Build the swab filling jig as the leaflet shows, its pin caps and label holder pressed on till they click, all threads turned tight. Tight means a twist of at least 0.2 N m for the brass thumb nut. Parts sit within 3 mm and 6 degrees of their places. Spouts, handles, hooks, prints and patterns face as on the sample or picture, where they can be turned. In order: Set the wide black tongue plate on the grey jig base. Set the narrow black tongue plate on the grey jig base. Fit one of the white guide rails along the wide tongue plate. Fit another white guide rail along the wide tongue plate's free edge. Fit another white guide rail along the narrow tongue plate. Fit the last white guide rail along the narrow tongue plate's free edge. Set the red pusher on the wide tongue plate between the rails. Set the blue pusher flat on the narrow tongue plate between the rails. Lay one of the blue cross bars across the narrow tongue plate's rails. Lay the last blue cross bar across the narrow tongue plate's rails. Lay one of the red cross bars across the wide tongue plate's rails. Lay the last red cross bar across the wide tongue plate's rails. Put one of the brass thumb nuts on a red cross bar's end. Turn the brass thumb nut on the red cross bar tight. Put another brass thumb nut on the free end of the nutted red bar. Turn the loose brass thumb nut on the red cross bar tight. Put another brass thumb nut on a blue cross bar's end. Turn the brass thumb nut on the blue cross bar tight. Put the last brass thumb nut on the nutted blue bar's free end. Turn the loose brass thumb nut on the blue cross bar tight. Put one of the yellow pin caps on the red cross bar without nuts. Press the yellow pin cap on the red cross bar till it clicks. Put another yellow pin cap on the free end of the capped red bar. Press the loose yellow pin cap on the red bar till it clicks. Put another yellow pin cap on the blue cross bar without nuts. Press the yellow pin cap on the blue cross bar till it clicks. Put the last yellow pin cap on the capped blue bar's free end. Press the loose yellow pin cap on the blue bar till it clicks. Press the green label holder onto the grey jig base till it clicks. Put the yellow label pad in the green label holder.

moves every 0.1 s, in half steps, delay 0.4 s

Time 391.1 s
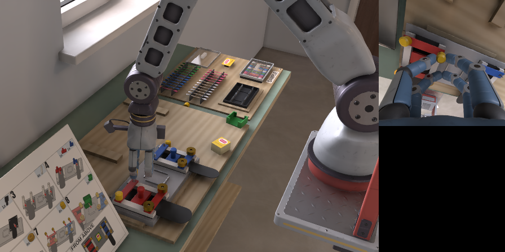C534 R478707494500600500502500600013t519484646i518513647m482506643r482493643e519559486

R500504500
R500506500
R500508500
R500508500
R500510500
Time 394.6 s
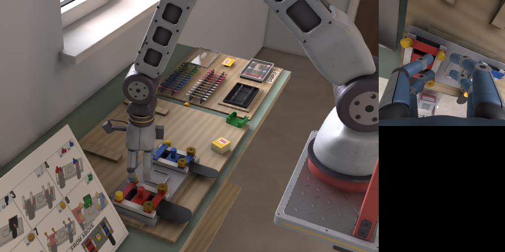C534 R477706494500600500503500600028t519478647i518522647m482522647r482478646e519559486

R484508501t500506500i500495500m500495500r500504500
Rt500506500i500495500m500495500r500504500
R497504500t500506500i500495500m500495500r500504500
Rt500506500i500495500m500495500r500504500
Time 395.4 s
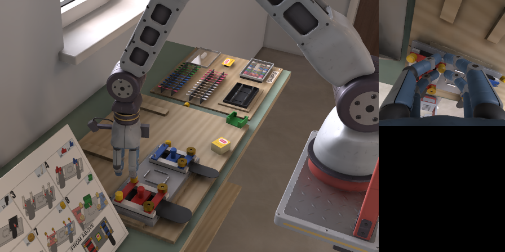C534 R469706494500600500503500600001t519493647i518510647m482510647r482487646e517561486

Rt500503498i500495498m500497499r500502499
Rt500504498i500493497m500495498r500503498
Rr500503498
Rt500505498i500492497m500494497r500505498
hold
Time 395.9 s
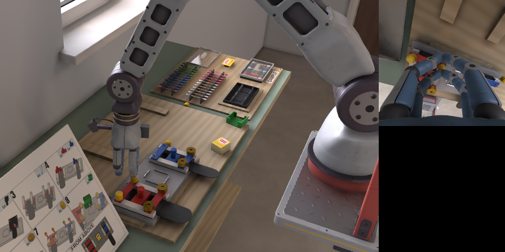C534 R469706494500600500503500600000t519494648i518508648m482506647r482492647e517561486

R500502500
R500506500
R500510500t500504498i500493497
R500512500
R500514500t500505498r500505498
R500518500
R500520500i500494497m500496499
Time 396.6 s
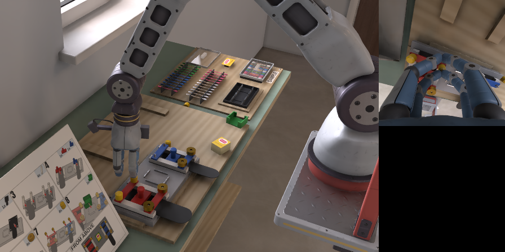C534 R469707494500600500503500600000t519495647i518507647m482505646r482492646e516562486

R501524498
R501528498r500505499
R503534500499500502500t500504498
R502538501i500494497
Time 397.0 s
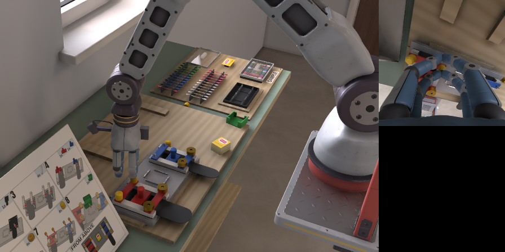C534 R469708494500600500503500600000t519495647i518507647m482505645r482492646e516562486

R503540500m500495500
R501540498r500506500
Rt500503498i500495498
hold
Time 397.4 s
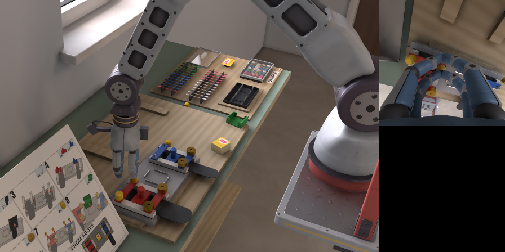C534 R469708494501600500502500600000t519495647i518507647m482505644r482491645e515563486

hold
R503520500
R503500500
R507484508502496504500
R512472521500488503500t500503498
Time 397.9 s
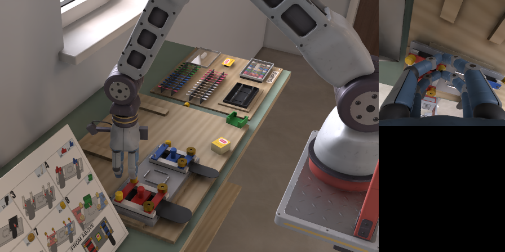C534 R469708494502600499502500600000t519495647i518507647m482505644r482491644e515563486

R524468548500474503500t500497499i500501499m500501499r500501499
R536478572499462502500t500487500i500511500m500510500r500492500
R545486594500452500500t500482500i500517500m500516500r500487500
R549494604500444500500i500516501m500515501r500487501
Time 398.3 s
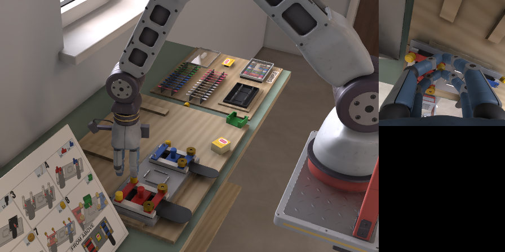C534 R470706495501600500500500600000t519495646i518507647m482504646r482492646e516562486

R552498607502440501500i500509500r500492500
R552504607502440501500t500498500i500503500
R552512607501442498500
R551518606501442498500t500501500i500499500
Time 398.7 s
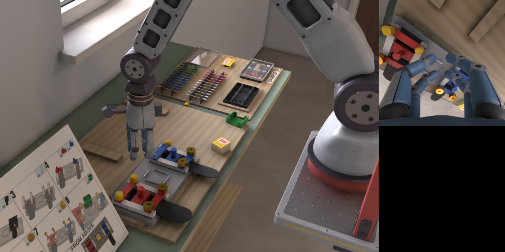C534 R478702511500600499472501596022t519480646i518518647m482515646r482483646e523557494

R547526598501446498500
R542534584500452500500
R528540559500466500500t500501500
R516538535503480500500i500499500
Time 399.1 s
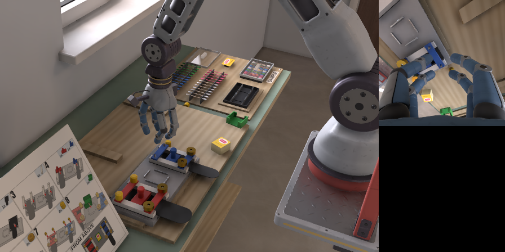C534 R488703533500600499435500576032t519476646i518524647m482521647r482478646e529557508

R505526514
R502510504
R500500500500500500500
hold
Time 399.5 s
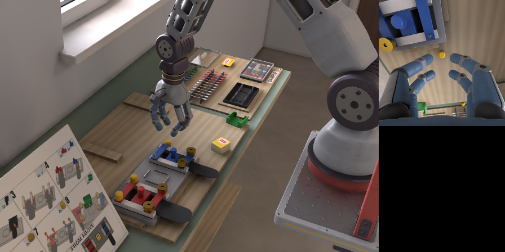C534 R496710548500600499416500554030t519477646i518523647m482521647r482478646e531562521

hold
R500510500
R502522501
R500530503
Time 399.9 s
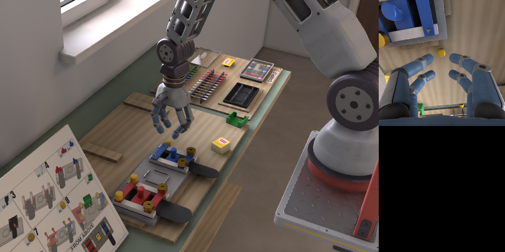C534 R497712549500600500415500552029t519477646i518522647m482521647r482478646e530564523

R502530501i500498500m500498500r500501500
R500530500t500504500i500496500m500497500r500503500
R500526500
R500518500t500501500i500497499m500497499
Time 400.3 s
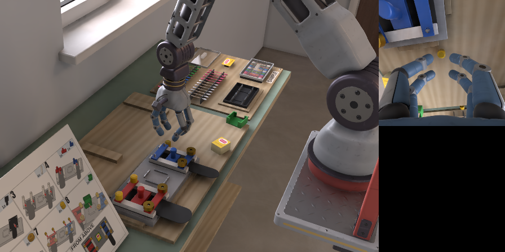C534 R497715550500600500415500552029t519477646i518522647m482521647r482478646e529566524

Rt500504499i500492498m500491498r500508498
Rt500499500i500499500m500499500r500501500
Rt500503500i500495499m500496499r500504499
Rt500507498i500491497m500492497r500508497
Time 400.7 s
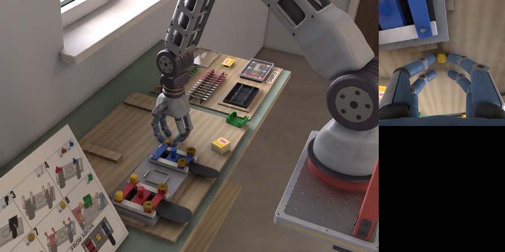C534 R497721550500600500415500552022t519481646i518519647m482519647r482480646e526570526

Rt500509497i500488496m500489496r500511496
hold
Rt500508497i500489496m500494498r500506498
hold
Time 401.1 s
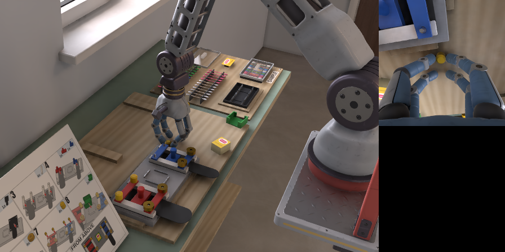C534 R497721550500600500415500552016t519482646i518514646m482514646r482485645e526571526

Rr500503499
R500496500i500489496
R498478499
R498458493500498500500
R493440480500494500500
R486432462500488500500
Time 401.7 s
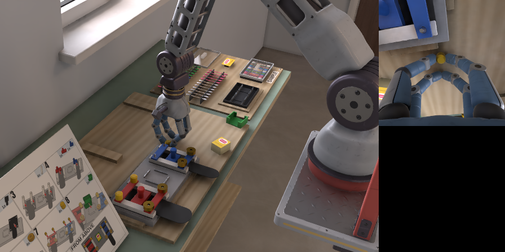C534 R497721550500600500415500552013t519484645i518513645m482506643r482493643e526571526

R476438439500482500500
R468456423500478500500
R467478418500476500500
R470496423500476500500
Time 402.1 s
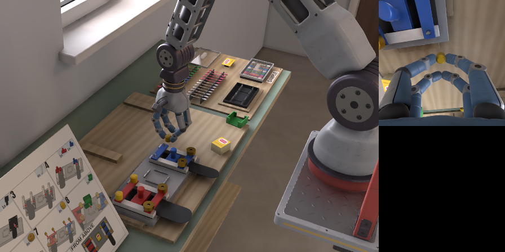C534 R496714548500600500414500551013t519484645i518513645m482506643r482493643e529565523

R476512442498482499500
R486522462498488499500
R493518482
R498508493499498502500
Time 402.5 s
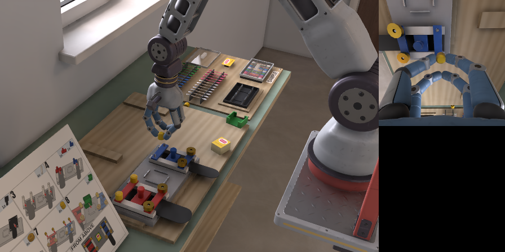C534 R490704534500600500407500538013t519484645i518513645m482506643r482493643e529557511

hold
hold
hold
R502502501
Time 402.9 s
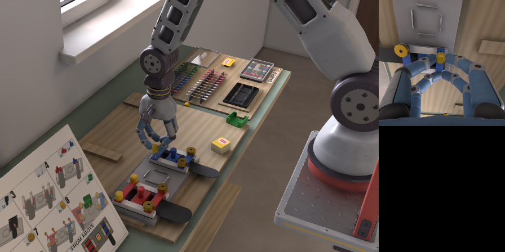C534 R487707525501600500404501529013t519484645i518513645m482506643r482493643e525559506

R503504502
R503508502
R502508501
R500510500
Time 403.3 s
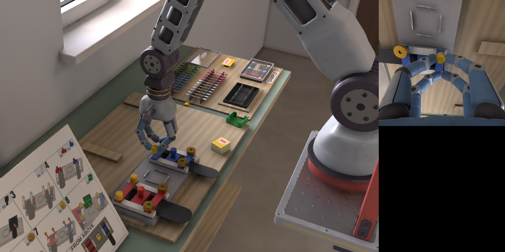C534 R487707525500600500404500529013t519484645i518513645m482506643r482493643e525559506

R500510500
R500510500
R500510500
hold
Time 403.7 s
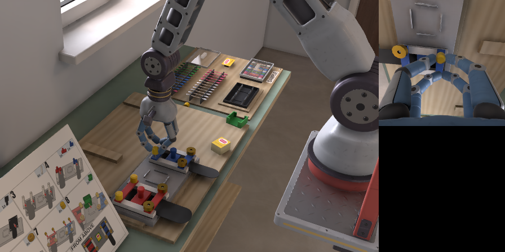C534 R487709525500600500404500529013t519484645i518513645m482506643r482493643e524560507

hold
hold
hold
Rt500506498i500491497m500498499
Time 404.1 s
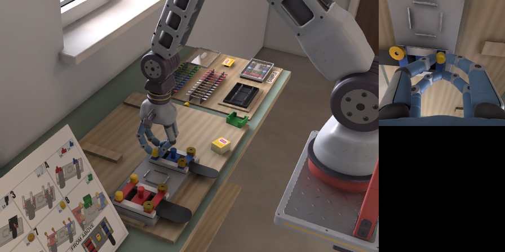C534 R487711525500600500404500529013t519484645i518513645m482506643r482493643e523562507

Rt500502500i500497499m500499500r500501500
Rt500499500i500501500m500501500r500499500
hold
Ri500501500m500501500r500499500
Rt500499500m500501500r500499500
Rt500497500i500503500m500503500r500497500
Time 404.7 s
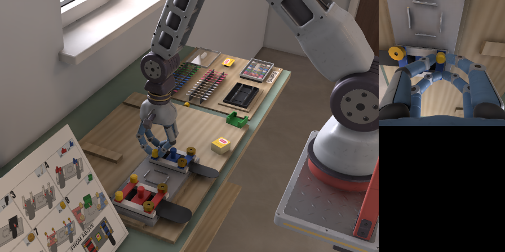C534 R487711525500600500404500529014t519483646i518513646m482506643r482493643e523562507

Rt500494500i500506500m500509501r500491501
Ri500507500m500512502r500489502
Rt500498501m500511503r500490503
Rm500508502
